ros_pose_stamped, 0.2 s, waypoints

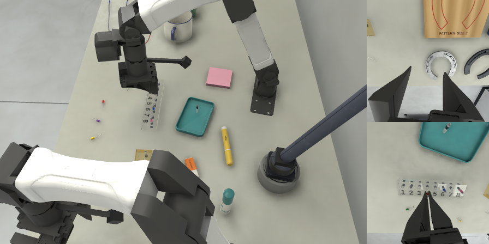R 376 -165 61, 1 1 -100, -41 91 0, 5. L 394 296 113, 2 1 -100, 2 100 1, 75. Camera 133 476 806, 15 -59 -80, -97 -24 0
right_pose: {position: {x: 0.3758, y: -0.1652, z: 0.0609}, orientation: {x: -0.208, y: 0.978, z: 0.002, w: 0.004}}
right_gripper: {position: 0.0051}
left_pose: {position: {x: 0.3937, y: 0.2961, z: 0.1134}, orientation: {x: 0.009, y: 1.000, z: 0.003, w: 0.012}}
left_gripper: {position: 0.0750}

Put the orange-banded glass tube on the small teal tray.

right_pose: {position: {x: 0.3637, y: -0.1579, z: 0.0709}, orientation: {x: -0.209, y: 0.978, z: 0.001, w: 0.008}}
right_gripper: {position: 0.0033}
left_pose: {position: {x: 0.3937, y: 0.2961, z: 0.1134}, orientation: {x: 0.010, y: 1.000, z: 0.003, w: 0.012}}
